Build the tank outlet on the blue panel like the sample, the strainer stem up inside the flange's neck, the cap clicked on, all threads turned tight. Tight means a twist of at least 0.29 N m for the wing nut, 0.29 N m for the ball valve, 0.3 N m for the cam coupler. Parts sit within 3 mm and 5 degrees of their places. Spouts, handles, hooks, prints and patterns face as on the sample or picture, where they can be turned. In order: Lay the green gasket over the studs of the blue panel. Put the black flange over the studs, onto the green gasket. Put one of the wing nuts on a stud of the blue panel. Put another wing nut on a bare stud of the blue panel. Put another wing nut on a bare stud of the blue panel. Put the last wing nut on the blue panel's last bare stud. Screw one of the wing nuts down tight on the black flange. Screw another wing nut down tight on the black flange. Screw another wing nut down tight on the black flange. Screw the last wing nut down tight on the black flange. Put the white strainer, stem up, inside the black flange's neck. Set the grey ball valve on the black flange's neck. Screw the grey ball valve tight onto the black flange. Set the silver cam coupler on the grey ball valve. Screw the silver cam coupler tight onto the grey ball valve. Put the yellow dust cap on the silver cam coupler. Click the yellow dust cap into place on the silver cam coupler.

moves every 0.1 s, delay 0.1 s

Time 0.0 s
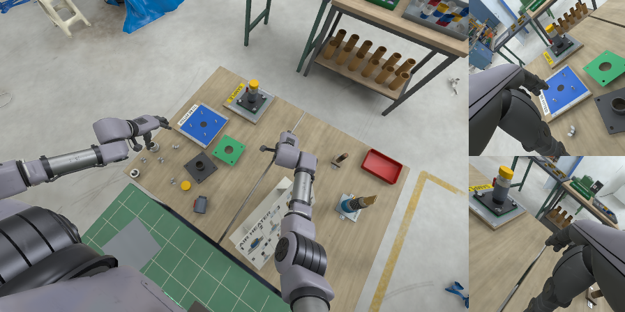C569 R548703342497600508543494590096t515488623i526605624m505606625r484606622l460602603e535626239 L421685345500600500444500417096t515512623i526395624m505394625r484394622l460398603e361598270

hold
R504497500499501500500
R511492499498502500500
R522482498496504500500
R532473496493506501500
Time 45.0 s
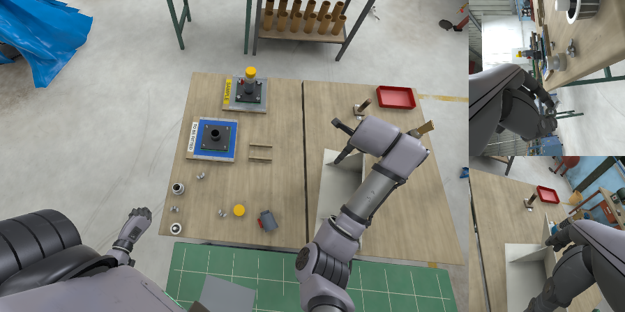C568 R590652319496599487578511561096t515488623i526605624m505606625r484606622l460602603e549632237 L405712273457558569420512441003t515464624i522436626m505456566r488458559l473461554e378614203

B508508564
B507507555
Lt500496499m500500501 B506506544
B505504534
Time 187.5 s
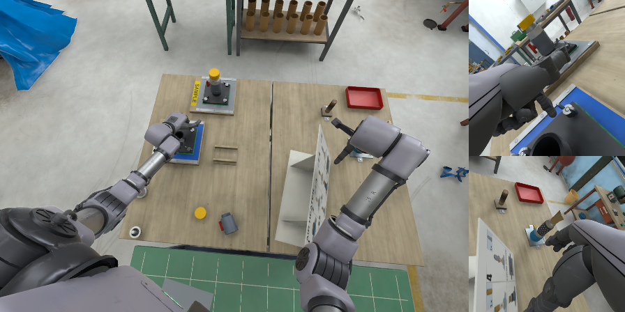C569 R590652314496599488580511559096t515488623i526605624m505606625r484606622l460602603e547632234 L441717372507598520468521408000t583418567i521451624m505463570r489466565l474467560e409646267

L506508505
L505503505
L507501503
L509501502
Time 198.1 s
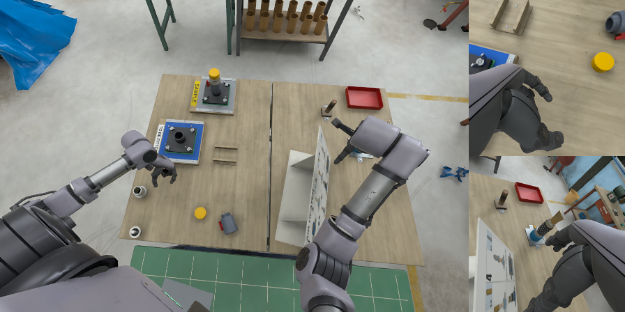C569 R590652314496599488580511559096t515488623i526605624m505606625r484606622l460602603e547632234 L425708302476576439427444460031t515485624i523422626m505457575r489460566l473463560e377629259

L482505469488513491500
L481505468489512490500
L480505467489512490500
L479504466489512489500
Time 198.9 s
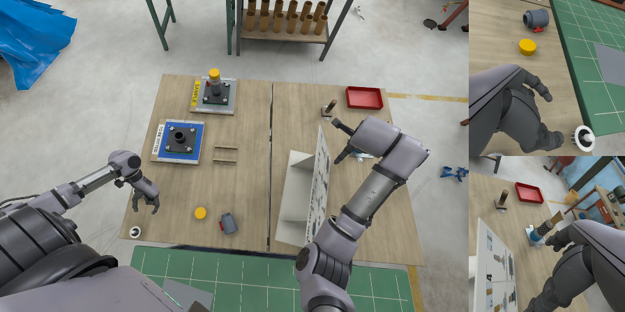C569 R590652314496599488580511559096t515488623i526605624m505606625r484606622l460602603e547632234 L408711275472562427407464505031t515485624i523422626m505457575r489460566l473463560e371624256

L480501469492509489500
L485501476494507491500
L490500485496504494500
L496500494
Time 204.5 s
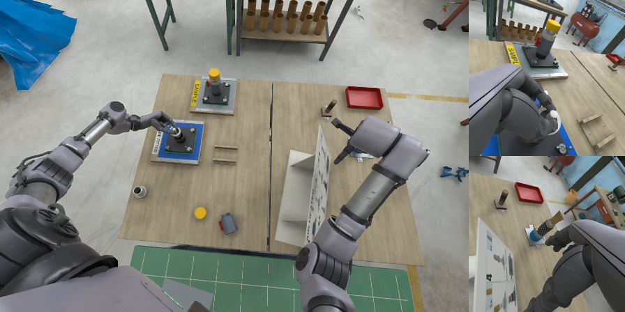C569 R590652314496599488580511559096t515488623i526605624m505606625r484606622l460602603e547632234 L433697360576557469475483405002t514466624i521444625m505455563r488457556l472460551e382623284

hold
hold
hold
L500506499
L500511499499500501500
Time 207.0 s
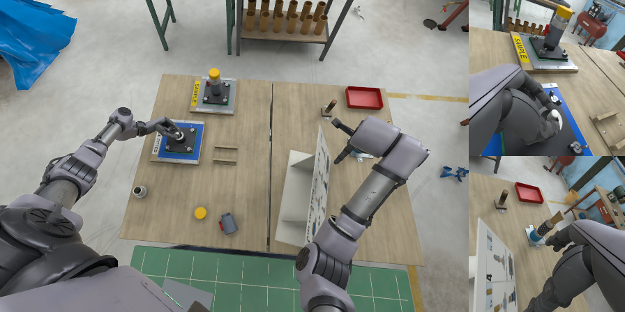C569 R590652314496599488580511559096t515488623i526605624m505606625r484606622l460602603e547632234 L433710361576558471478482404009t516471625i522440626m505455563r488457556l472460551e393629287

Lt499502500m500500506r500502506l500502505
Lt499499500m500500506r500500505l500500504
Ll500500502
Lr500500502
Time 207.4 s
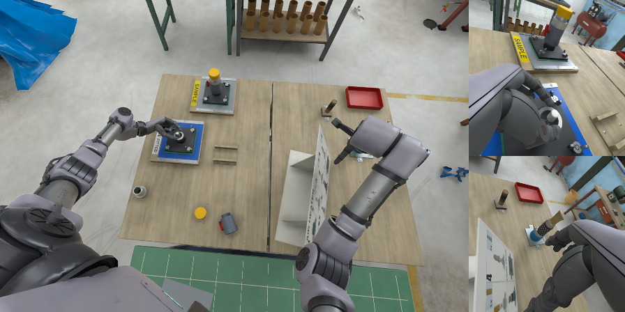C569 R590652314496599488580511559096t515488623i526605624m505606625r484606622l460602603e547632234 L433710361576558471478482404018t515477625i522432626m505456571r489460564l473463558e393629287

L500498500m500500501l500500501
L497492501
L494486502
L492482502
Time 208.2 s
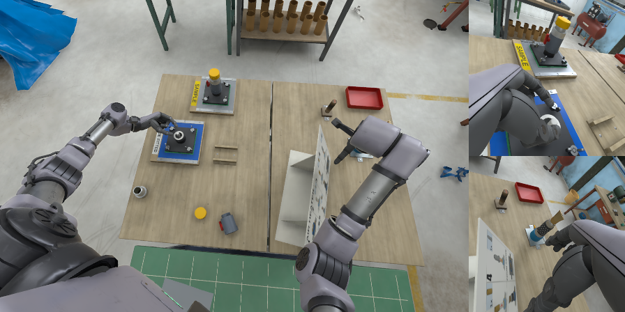C569 R590652314496599488580511559096t515488623i526605624m505606625r484606622l460602603e547632234 L430702362576558471478482404017t515476625i522432626m505456574r489460566l473462560e386625285

hold
hold
Lt500503500i500494501m500500504
Lt500514502i502482502m500495523
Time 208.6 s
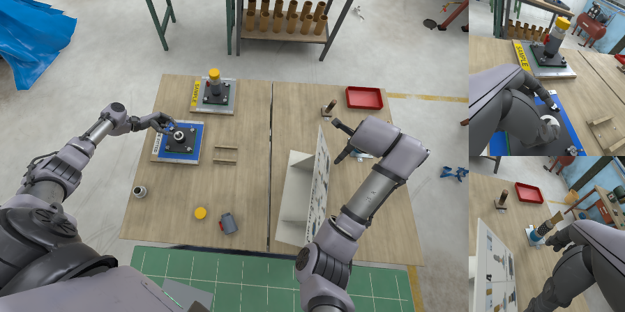C569 R590652314496599488580511559096t515488623i526605624m505606625r484606622l460602603e547632234 L430702362576558471478482404017t515476625i522432626m505456574r489460566l473462560e386625285

Lt500527501i502474501m500478542
Lt500531498i503470497m500446544
Lt500523496m500447527
Lm500460508
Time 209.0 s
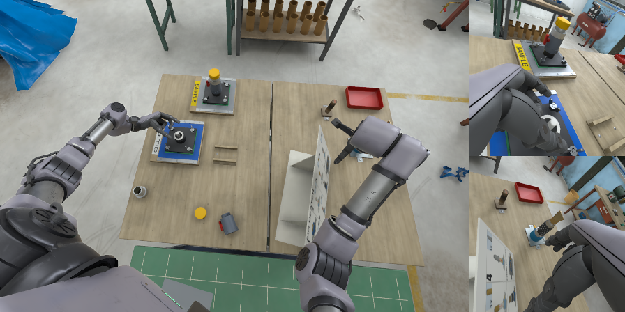C569 R590652314496599488580511559096t515488623i526605624m505606625r484606622l460602603e547632234 L430702362576558471478482404065t515500626i525405627m505435617r489460566l473462560e386625285

Lm500482500
hold
hold
hold
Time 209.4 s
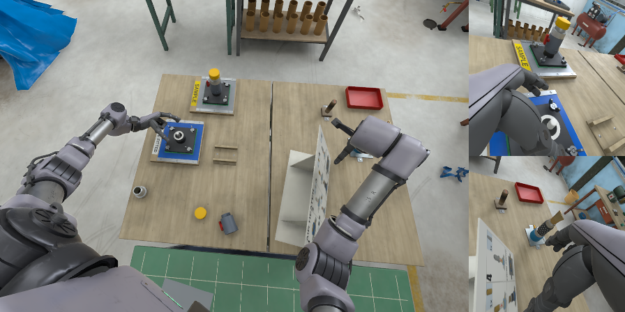C569 R590652314496599488580511559096t515488623i526605624m505606625r484606622l460602603e547632234 L430702362576558471478482404096t515512623i526395624m505394625r489460566l473462560e386625285

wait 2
L504498493501503500500t500496501i500504501m500505500
L510495485501507499500
L518493474502513499500
L525492465503518498500m500501500
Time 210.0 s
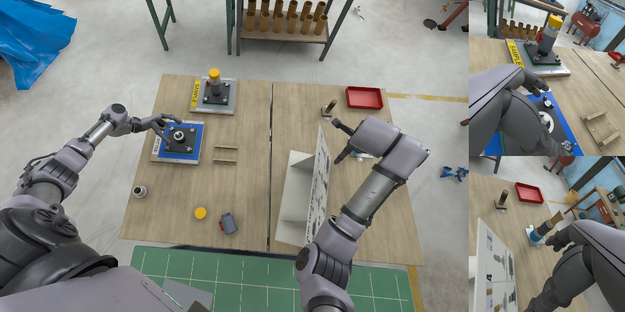C569 R590652314496599488580511559096t515488623i526605624m505606625r484606622l460602603e547632234 L433700358575558467471483406096t515509623i526398625m505398625r489460566l473462560e384625284

L530495458504519498500
L532499455504519497500
L532504455503518497500
L533507454503518497500
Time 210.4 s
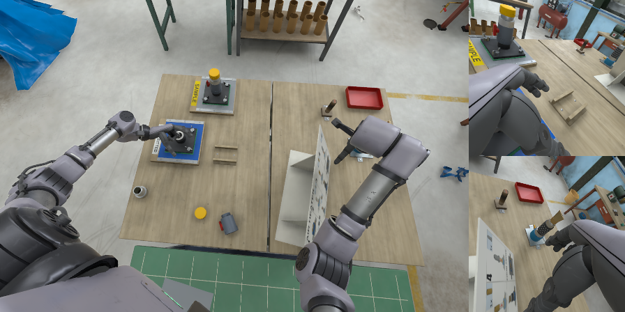C569 R590652314496599488580511559096t515488623i526605624m505606625r484606622l460602603e547632234 L444699340566558452447489416095t515508624i526399625m505398625r489460566l473462560e381626278

L533508454504516497500
L532509453504515497500
L531510454504514496500
L531510455505514496500
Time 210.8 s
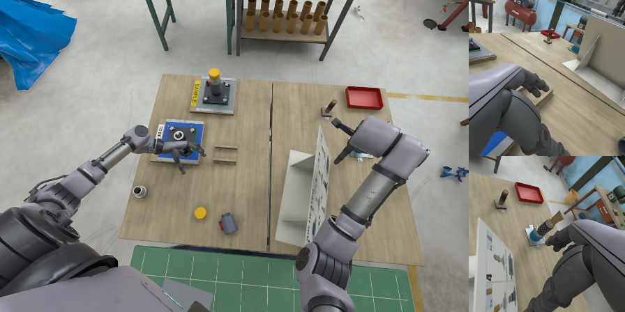C569 R590652314496599488580511559096t515488623i526605624m505606625r484606622l460602603e547632234 L457702321556559441429496429095t515508624i526399625m505398625r489460566l473462560e384632270

L531510454505513496500
L530509454505512496500
L531509453506511496500
L530509453506511496500
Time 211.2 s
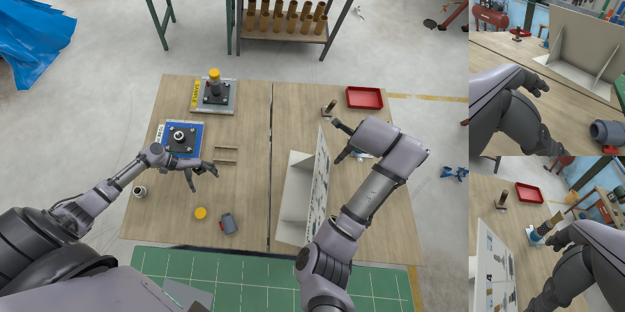C569 R590652314496599488580511559096t515488623i526605624m505606625r484606622l460602603e547632234 L470707301548560436418506443095t515508624i526399625m505398625r489460566l473462560e391640259

L530509453506510496500
L529509453506509496500
L528508454506509496500
L527507456505509496500
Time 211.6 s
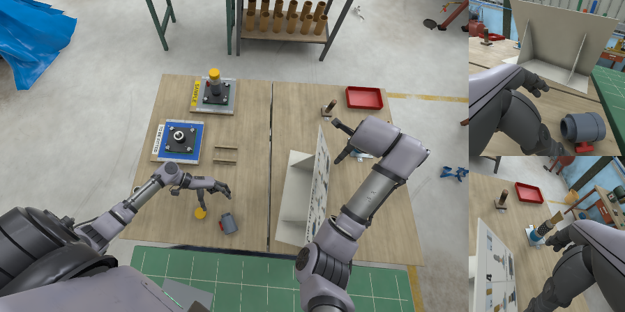C569 R590652314496599488580511559096t515488623i526605624m505606625r484606622l460602603e547632234 L482711281543563436411515456095t515508624i526399625m505398625r489460566l473462560e400646245

L522505465504507497500
L515504476503504498500
L506502489502502500500
hold
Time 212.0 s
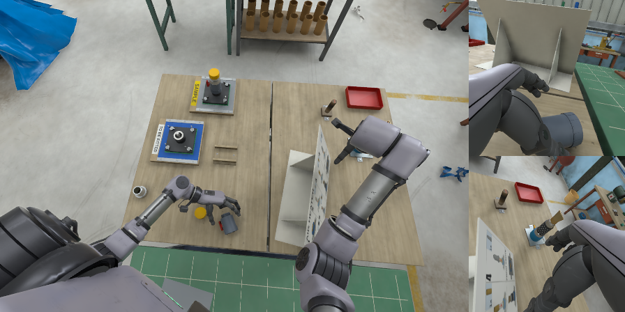C569 R590652314496599488580511559096t515488623i526605624m505606625r484606622l460602603e547632234 L490713268540565436409521465095t515508624i526399625m505398625r489460566l473462560e410649234

hold
hold
L501503500t500494501i500504500m500504500
L502507498t500492501i499506500m500505500
L503513497m500505500
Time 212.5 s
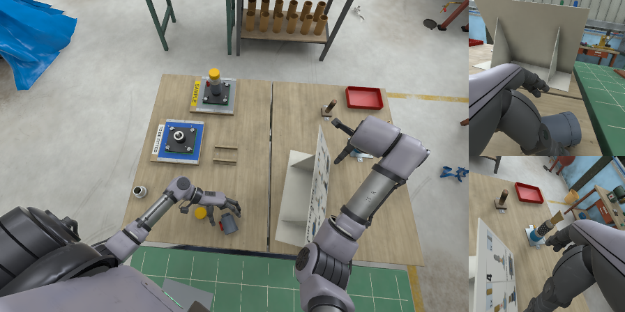C569 R590652314496599488580511559096t515488623i526605624m505606625r484606622l460602603e547632234 L490713268539566436408520465093t515507624i525400625m505399625r489460566l473462560e411649233

L502517496t500495500i499505500m500505500
L502517497t500496500i499506500m500505500
L502516497t500496500m500505500
L502513498t500496500i499505500m500505500
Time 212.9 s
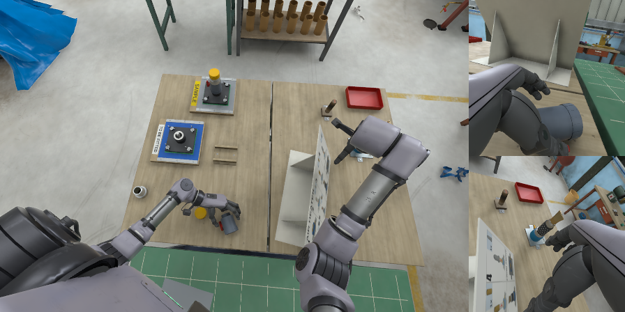C569 R590652314496599488580511559096t515488623i526605624m505606625r484606622l460602603e547632234 L491719267539566436408521465077t515499625i525408625m505406625r489460566l473462560e414650234

L501509498t500496500i499506500m500505500
Lt500496500m500505500
Lt500496500i499505500m500505500
L500500500t500496500i499505500m500505500
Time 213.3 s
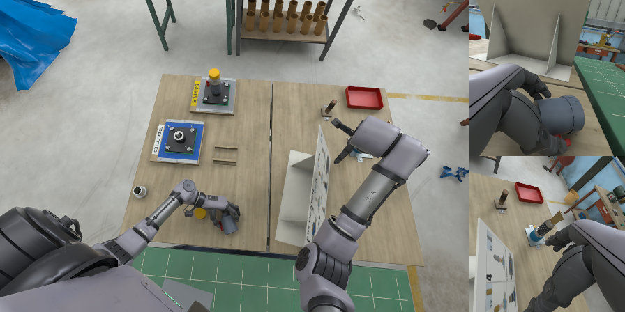C569 R590652314496599488580511559096t515488623i526605624m505606625r484606622l460602603e547632234 L491723266539566436408521465066t515494625i524415625m505412625r489460566l473462560e416651235

Lt500496500i500505500m500505500
Lt500496500i500505500m500505500
Lt500501500i500501500m500505500
Lm500501500
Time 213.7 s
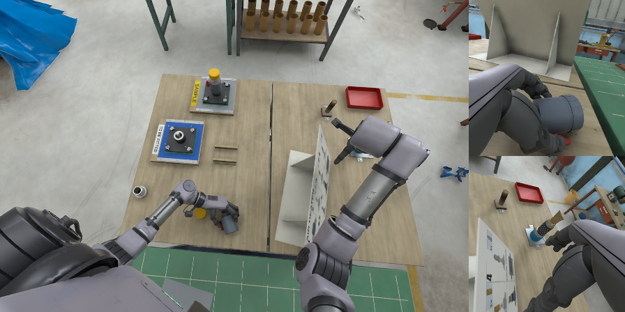C569 R590652314496599488580511559096t515488623i526605624m505606625r484606622l460602603e547632234 L491723266539566436408520465058t515491625i524419625m505418625r489460566l473462560e416651235

Lt501483498i499508499m500507498r500500499l500500499
Lt502464493i499517497m500515496r500500497l500500497
Lt504453486i498523495m500521493
Lm500520494r500500497
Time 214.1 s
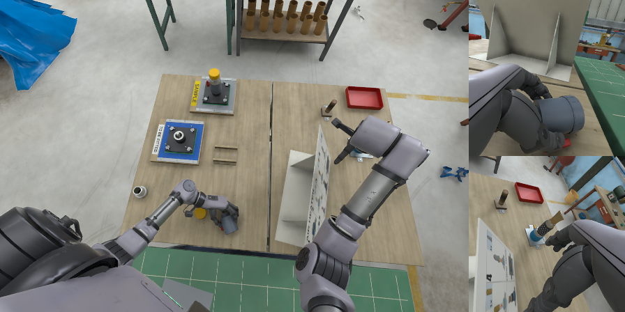C569 R590652314496599488580511559096t515488623i526605624m505606625r484606622l460602603e547632234 L491723266539566436408520465050t516486624i523422625m505421624r489460565l473462559e416650235

Lt504454484i498526494m500523493r500500497l500500498
Lm500523493l500500498
Lt504454483r500500497l500500498
Lt504453483r500499497l500500498
hold
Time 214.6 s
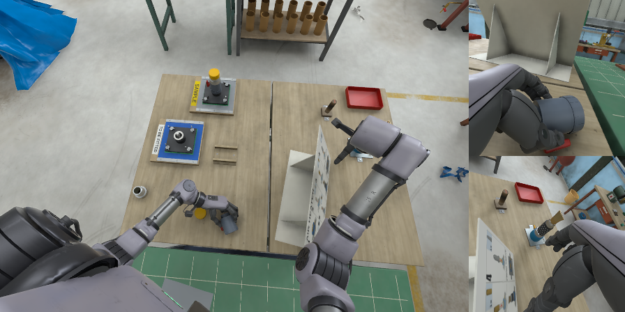C569 R590652314496599488580511559096t515488623i526605624m505606625r484606622l460602603e547632234 L491723266539566435408520465048t516486625i523423625m505423624r489460560l473462555e416651235

L500499500m500522493r500499498l500499498
L500492500
L498484503501500500500r500499498l500499498
L493480514505498505500t506456485i498522495m500521494
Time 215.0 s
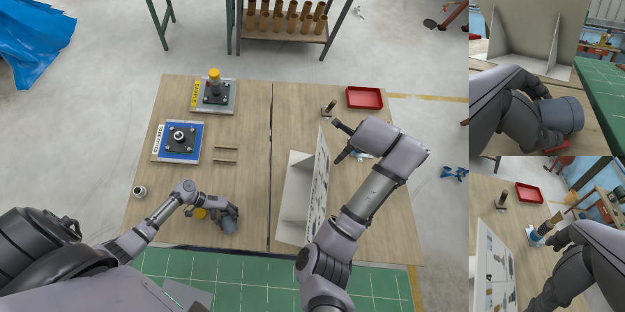C569 R590652314496599488580511559096t515488623i526605624m505606625r484606622l460602603e547632234 L491722266539566436408520465048t514486625i523424625m505423624r488459558l473461553e416650234

L487480526510496510500t506464490i499518497m500517496r500499498l500499498
L483482532512494512500t507461489i498519496m500518495r500499499
L482485532513494512500t507457486i498522495m500521494l500499499
L482487533514493512500t507453483i498524494m500523493
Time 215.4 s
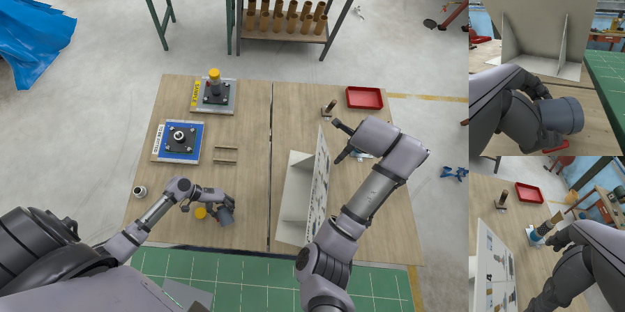C569 R590652314496599488580511559096t515488623i526605624m505606625r484606622l460602603e547632234 L487715275534577445408514463048t514486625i523423625m505423625r488458555l472460551e410648231

L482488534514493513500
L481488534513493513500
L481488534513493513500
L481489533514493513500
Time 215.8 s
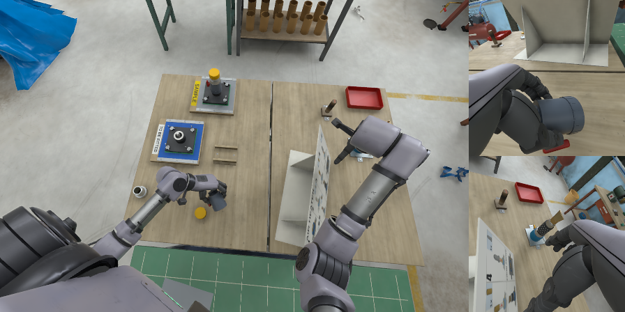C569 R590652314496599488580511559096t515488623i526605624m505606625r484606622l460602603e547632234 L479710290523590464410505456048t514486625i523424625m505423625r488457555l472460550e405647231

L481488534514492513500
L481488533514492513500
L480488534514492513500
L481489533513493512500
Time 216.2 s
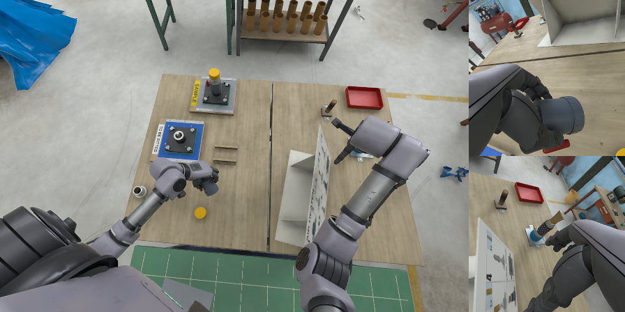C569 R590652314496599488580511559096t515488623i526605624m505606625r484606622l460602603e547632234 L470705304509598484415499447048t515486625i523424625m505423625r488457555l472460550e404646231

L480488533514493513500
L480488533514492513500
L480489533514492513500
L480489534514492513500
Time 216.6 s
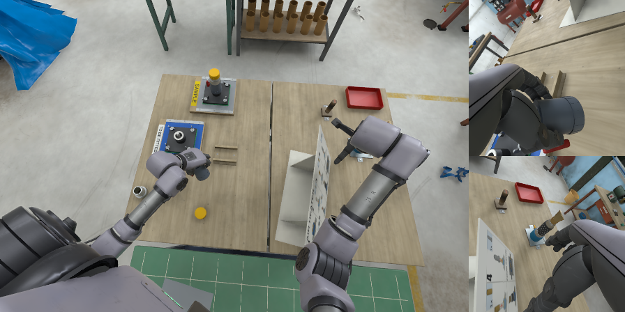C569 R590652314496599488580511559096t515488623i526605624m505606625r484606622l460602603e547632234 L461701318493600503422496437048t515486625i523424625m505423625r488457555l472460550e405647233

L480489535514492513500
L479490535514492513500
L479491536513493513500
L478493537513493514500
